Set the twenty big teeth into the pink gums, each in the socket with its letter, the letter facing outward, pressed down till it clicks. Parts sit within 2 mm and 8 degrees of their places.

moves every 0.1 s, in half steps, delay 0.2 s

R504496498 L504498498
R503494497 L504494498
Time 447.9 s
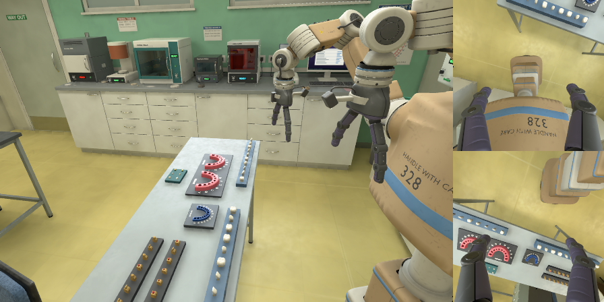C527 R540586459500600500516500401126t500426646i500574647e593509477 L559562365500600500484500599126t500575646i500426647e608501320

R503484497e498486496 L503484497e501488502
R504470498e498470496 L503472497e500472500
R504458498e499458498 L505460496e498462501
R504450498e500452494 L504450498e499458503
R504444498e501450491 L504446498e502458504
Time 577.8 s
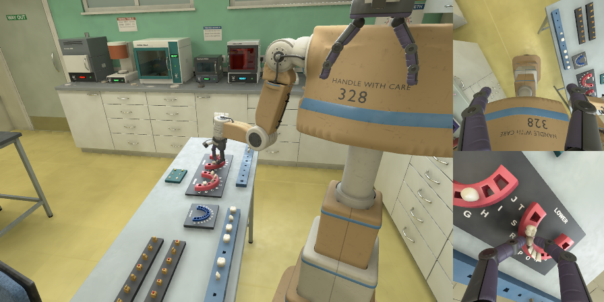C527 R478655526489598516448481583012t500487645i500516647e525595467 L561523373500600500412500548126t500575646i500426647e627461385

Rt500503501i500494500
Rt500504498i500491496
Rt500515492i500476487
R502498499t500524485i500464476
Rt500526484i500462474
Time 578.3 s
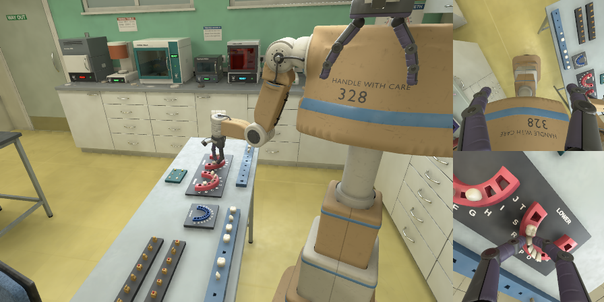C527 R478655526493599511448487584007t500489646i500512647e524595471 L561523373500600500412500548126t500575646i500426647e627461385

Rt500526485i500462475
hold
hold
R503492501
R503488501
R504494498
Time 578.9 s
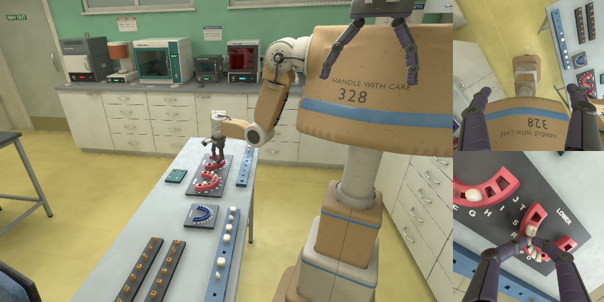C527 R478654526493599511448487584005t500490645i500512646e524595471 L561523373500600500412500548126t500575646i500426647e627461385

R504506498
R503514501
R503516501
R504520500
R504524498
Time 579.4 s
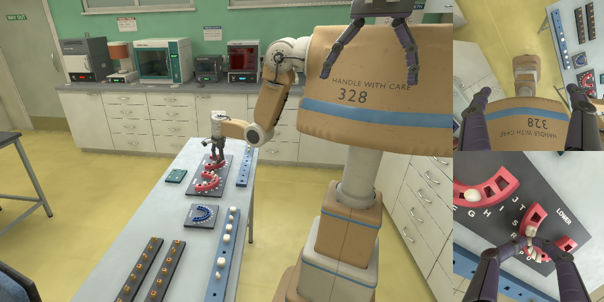C527 R478655526492599511448486584005t500490645i500512646e523594470 L561523373500600500412500548126t500575646i500426647e627461385

R504524498
R504522500
R503508501
R503496501
R504490500
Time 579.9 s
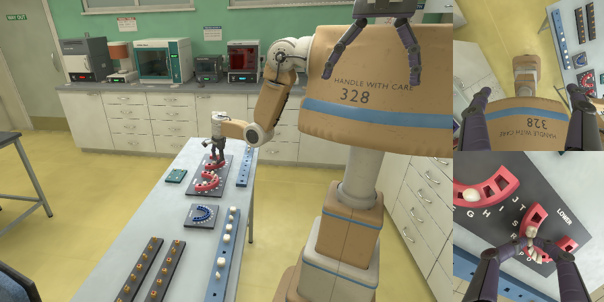C527 R478656526492599512448486584005t500491644i500513646e523594470 L561523373500600500412500548126t500575646i500426647e627461385

R504488498
R504488498
hold
hold
hold
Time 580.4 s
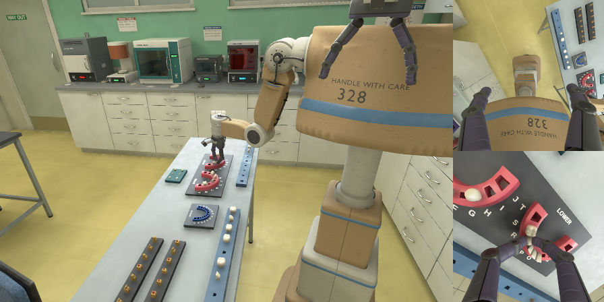C527 R478655526493599511448487584005t500490645i500512646e524595471 L560523373500600500412500548126t500575646i500426647e627461385

hold
R503492501t500513494i500479490
Rt500501500i500499500
R502480499t500498500i500502500
R501468497t500497499i500504499
R498458490500490500500t500494500i500506500
R493454477500478500500t500493501
R483468455497458499500t500491501i500507500e518500512
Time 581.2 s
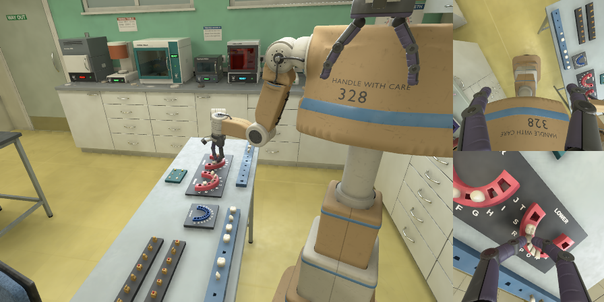C527 R478650525493599511447486584010t500487645i500514646e528595474 L561523373500600500412500548126t500575646i500426647e627461385

R476484432497440499500e510504492
R468494409497424499500i500504500
R467496395497414499500
R469498385497408497500
R473498383497408497500
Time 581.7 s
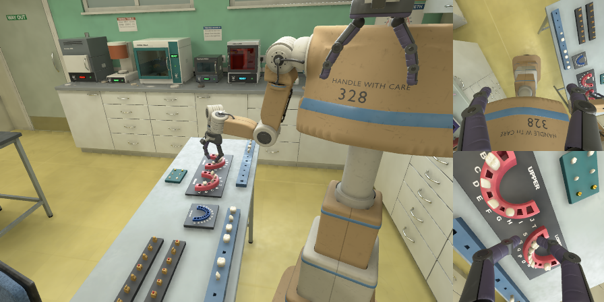C527 R471645508489599506412488547027t500477646i500522646e532596472 L561523373500600500412500548126t500575646i500426647e627461385

R477498384499410498500
R482496380499408498500
R487496375497408499500
R492496373497406499500
R497496373499408498500
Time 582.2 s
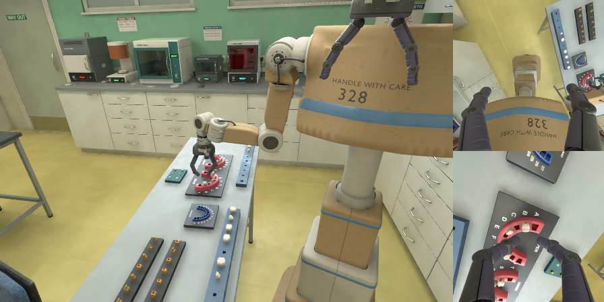C527 R464645476492600498407491464028t500477646i500522646e534597464 L561523373500600500412500548126t500575646i500426647e627461385

R500496372499408498500
R508496373500408500500
R513496371500406500500
R518496373500408500500
R524496375500408500500
